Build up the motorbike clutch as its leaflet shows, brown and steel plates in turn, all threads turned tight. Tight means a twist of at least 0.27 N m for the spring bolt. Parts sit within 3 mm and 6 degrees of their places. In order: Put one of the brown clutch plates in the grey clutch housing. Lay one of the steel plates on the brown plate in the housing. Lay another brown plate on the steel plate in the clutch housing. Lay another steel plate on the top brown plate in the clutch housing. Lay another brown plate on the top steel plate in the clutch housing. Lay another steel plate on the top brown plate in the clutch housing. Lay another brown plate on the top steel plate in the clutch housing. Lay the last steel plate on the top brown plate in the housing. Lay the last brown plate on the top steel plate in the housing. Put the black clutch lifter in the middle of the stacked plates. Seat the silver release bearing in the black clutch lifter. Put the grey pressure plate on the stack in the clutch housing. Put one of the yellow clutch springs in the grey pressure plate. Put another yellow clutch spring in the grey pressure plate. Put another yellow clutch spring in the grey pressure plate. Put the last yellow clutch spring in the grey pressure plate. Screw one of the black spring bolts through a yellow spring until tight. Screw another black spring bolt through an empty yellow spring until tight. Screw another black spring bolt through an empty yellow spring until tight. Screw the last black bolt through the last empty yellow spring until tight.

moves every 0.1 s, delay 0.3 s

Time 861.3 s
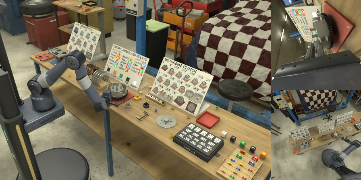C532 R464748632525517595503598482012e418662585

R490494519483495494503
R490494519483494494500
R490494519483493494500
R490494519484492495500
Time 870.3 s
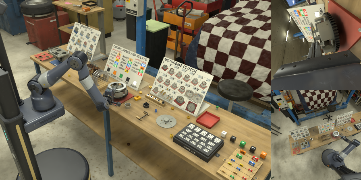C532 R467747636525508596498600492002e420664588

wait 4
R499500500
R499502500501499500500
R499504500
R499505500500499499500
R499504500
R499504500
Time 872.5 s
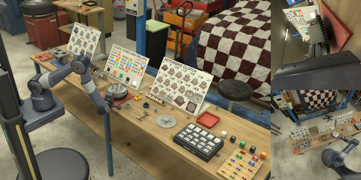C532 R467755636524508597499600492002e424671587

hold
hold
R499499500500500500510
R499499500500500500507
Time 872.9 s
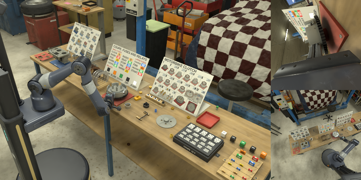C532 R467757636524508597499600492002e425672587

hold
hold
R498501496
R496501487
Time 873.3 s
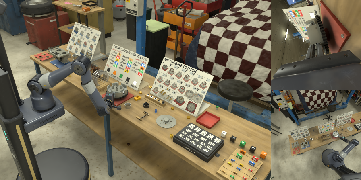C532 R467756636524507597499600493007e425672587

R494495482499500500504
R494482485
R492474497496501498500
R486478513490501493500
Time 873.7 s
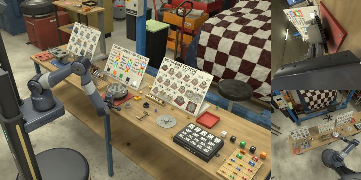C532 R466756634524507597499600493008e425672586

R481486522486500490500
R480491525486500490500
R480493525486500490503
R479493526485498490500
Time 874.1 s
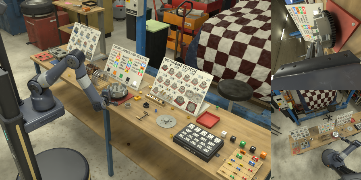C532 R462747635526515595506598483010e417661586

R479493525484497491500
R479494525485497492500
R479494525485496492500
R479494524485494492500
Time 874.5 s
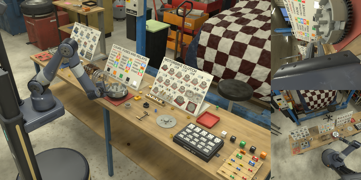C532 R454744644528530591519591464013e407648596

R479493523485494492500
R479493524485494493500
R478494524484494493500
R479494523484494493500
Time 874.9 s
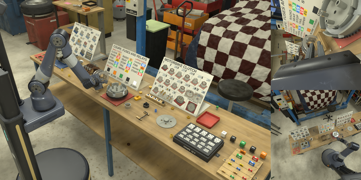C532 R445742655527547584533578446013e393637606

R479493523485494493500
R479494523485494493500
R479494523485493493500
R479493522485494494500
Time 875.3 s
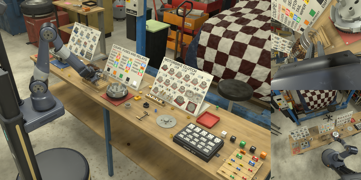C532 R435739667526565572548556432013e377630613

R481493521486494494500
R483493519487494494500
R484494517488495494500
R484494517488496495500
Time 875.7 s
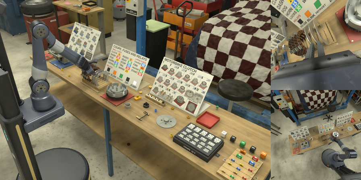C532 R426736677528577558560533427013e363627614

R484494517488496495500
R487497517489495495500
R491502517490496495500
R494505514492497496500
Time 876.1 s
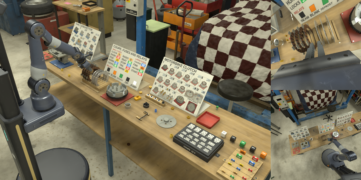C532 R418733685531584545567514428013e357626615

R497502507496499498500
hold
hold
hold
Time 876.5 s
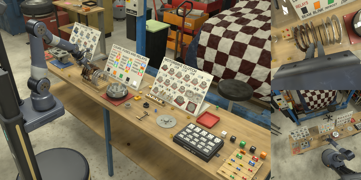C532 R415734692535587535572499431013e357626619

hold
R501500498
R501501498
hold
hold
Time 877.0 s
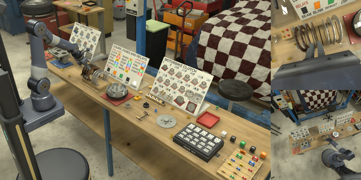C532 R415734692535587535572499430013e357627620

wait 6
R503504502
R505508505
R506510506
R505510505
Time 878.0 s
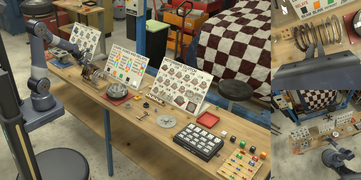C532 R415734692535587535572499430013e357627620

R503506502
hold
hold
R500499499500500500487
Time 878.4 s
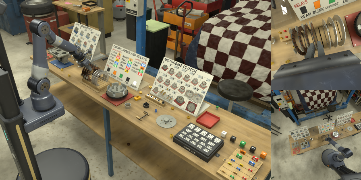C532 R417739695535587535572499430013e361628625

hold
R500500500
hold
hold
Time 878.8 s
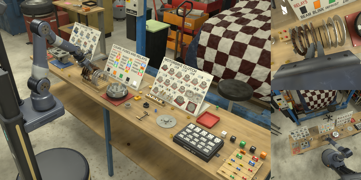C532 R417739695535587535572499430007e361628625

R500500499
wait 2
R500485500
R500469500
R499455500
R499449500
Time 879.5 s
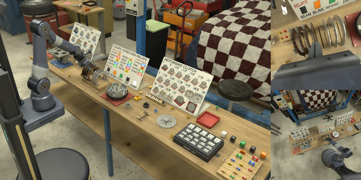C532 R417739695535587535572499430003e361628625

R500446500
R501446500
R502448498501500501500
R504451495503500502500
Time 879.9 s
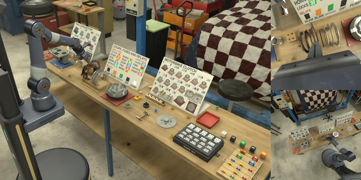C532 R417721695535587535572499430003e354626615

R510469488508502504500
R516490481513505507500
R519504477515506509500
R519511476515505509500
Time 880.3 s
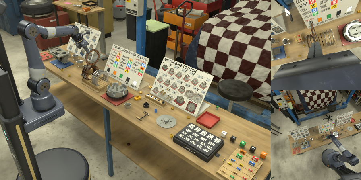C532 R418700695534587536571501430003e349625607

R520514476515505509500
R520514476515506509500
R520514476515506509500
R520514476514506508500
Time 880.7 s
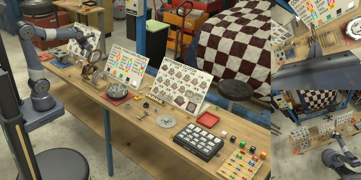C532 R425698685526581552565526428003e346625604

R520513476514506508500
R520513476515505509500
R520513476515505509500
R521513476515506509500
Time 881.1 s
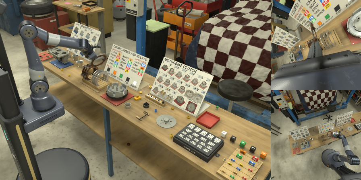C532 R434704674521571568553550432003e351625607

R521512475515506509500
R520512475515505508500
R520513475515505509500
R521513475515505509500
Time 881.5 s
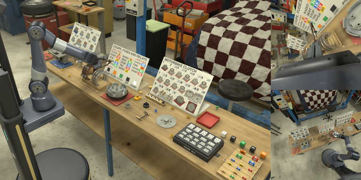C532 R443710664518556581539572442003e365627608

R521512475515505509500
R521512475515506509500
R521513475516506509500
R520513475515505509500
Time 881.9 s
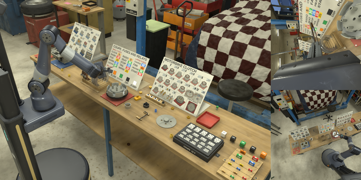C532 R452716653518539591524588458003e383632603

R520519475515505509500
R518526477513505508500
R512538485509503505500
R505546494
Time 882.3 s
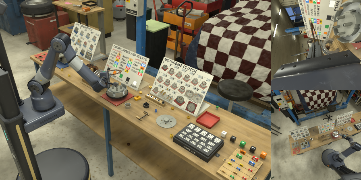C532 R461721641521519596508597479003e399642595

R501544499
R499534500500501500500
R498518501
R499506501
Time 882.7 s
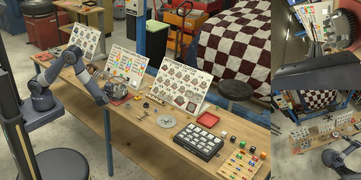C532 R467738635524508597499600492003e415657588

R499500500
R499499500
hold
hold
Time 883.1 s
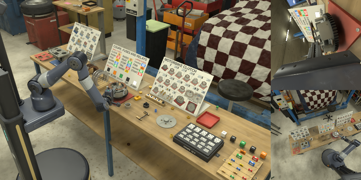C532 R467747635525508596499600492003e420664587

R499499501
hold
R499499501
hold
hold
R499499500
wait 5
R499501500500499500500
R499503500
R499505500501499501500
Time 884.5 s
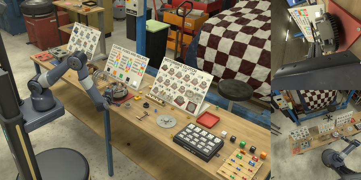C532 R467747635525508596499600492003e420664587

R499505500
R500504500
R500504500
R499505500
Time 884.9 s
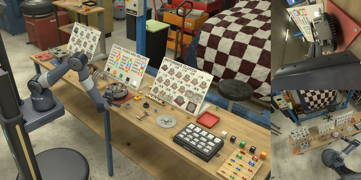C532 R467749635524508597498600493003e421665587

R499505500
R499504500
R499504500
R499504500
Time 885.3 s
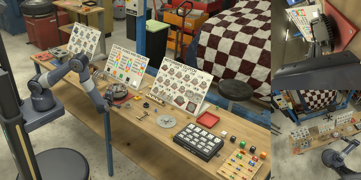C532 R467751635524507597498600493003e422667587

R500504500
R500505500
R499505500
R499504500
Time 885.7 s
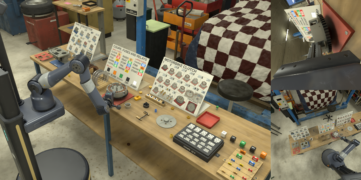C532 R467753635524508597498600493003e423669586

R499504500
hold
hold
hold
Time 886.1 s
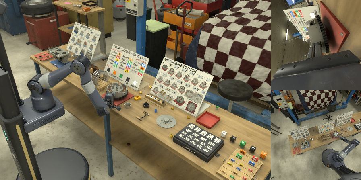C532 R467755635524508597498600493003e424671586

R500500500500500500510
R500500500500500500506
hold
hold
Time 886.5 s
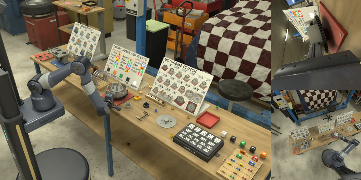C532 R467756635524508597498600493003e425672586

R498501496
R496500487
R494494483498500500504
R494478490497500498500
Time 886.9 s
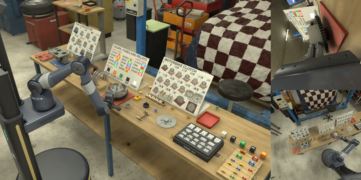C532 R467756635524507597498600493006e425672586

R494471503493499497504
R491479514488499495500
R490489520484498493500
R489494521483497492500
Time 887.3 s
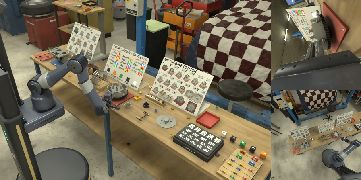C532 R465750630524510597500599490012e421667583

R489494521483497492500
R489494521483496493500
R489495521483495494503
R488495521484494494500
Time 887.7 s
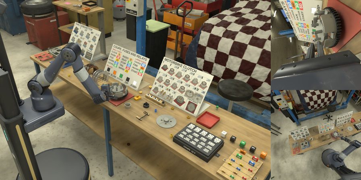C532 R461745638523530592511594466012e411653591

R488494521484493495500
R488494521483492496500
R488494520483491496500
R489494519484491496500
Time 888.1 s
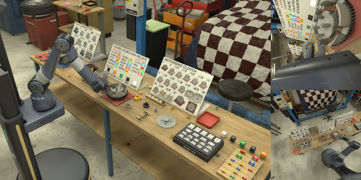C532 R456743647520548585522583448015e401642601

R489495519485492496500
R488495520484491496500
R488494519484491496500
R489493518484491496500
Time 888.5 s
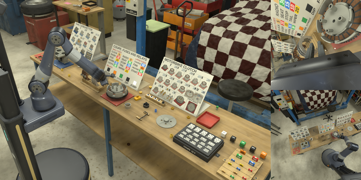C532 R451740657513569571536563431015e390635609

R489493518484491496500
R489494518484492496500
R489494518484492496500
R489493518484491497500
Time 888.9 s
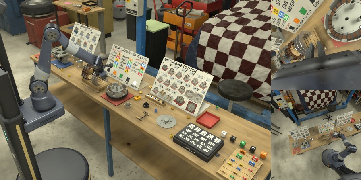C532 R446738665510584553550542424015e381632615

R490493517484491497500
R490493517484491496500
R491496517485492496500
R493502515487493497500
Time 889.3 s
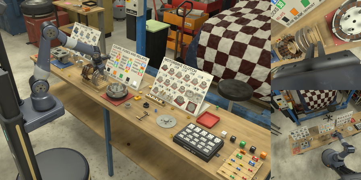C532 R442735673510594532562520424015e376631620

R496505511491495498500
hold
hold
hold
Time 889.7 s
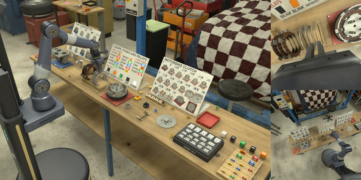C532 R438735680512598513571500429015e374632627

hold
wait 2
R500500498
hold
R499500499
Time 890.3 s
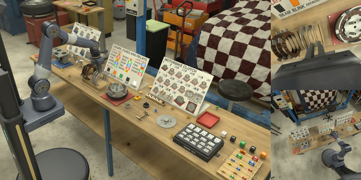C532 R438735681513599511572499430015e375632628

hold
hold
hold
hold
hold
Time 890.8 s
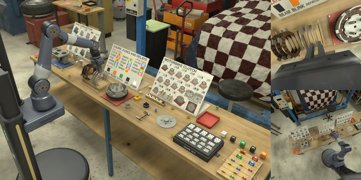C532 R438735681513599511572499430015e375632628

hold
hold
R501505499
R501510498
R502511499
R501509500
R501505500
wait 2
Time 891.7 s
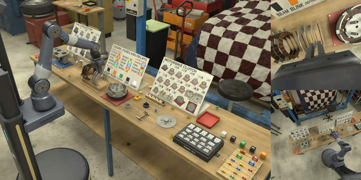C532 R439739681512599511572499430015e377633630

R499499499500499500485
hold
R500500499500500500500
hold
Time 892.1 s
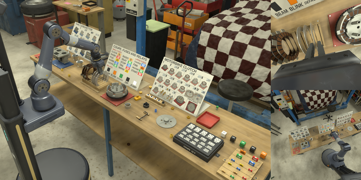C532 R439740681512599511572499430015e377634630

hold
hold
R500485500
R499469500
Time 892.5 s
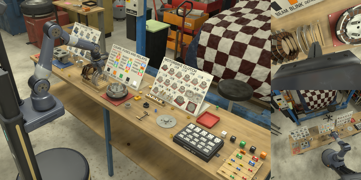C532 R439740681512599511572499431002e377634630

R499456500
R500451499501500500500
R502459495505502502500
R505473490510505504500
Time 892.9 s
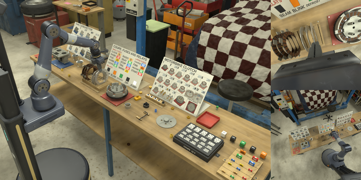C532 R439731681512599511572499431002e375632628

R509489486513507505500
R510501484515508506500
R510507484516508506500
R510509483516508505500
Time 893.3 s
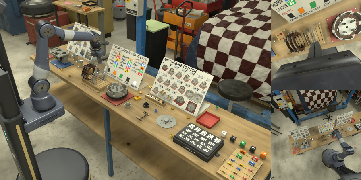C532 R440716678509597521568509427002e369629622

R510510483515508505500
R510510484515508506500
R510510484515507506500
R510510483515507505500
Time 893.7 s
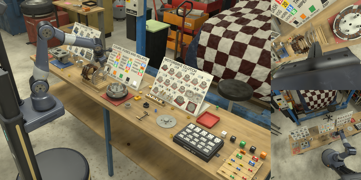C532 R444719672505591540559530425002e372629617

R510509483516508505500
R510509483516508506500
R510509483515508506500
R511509483516508506500
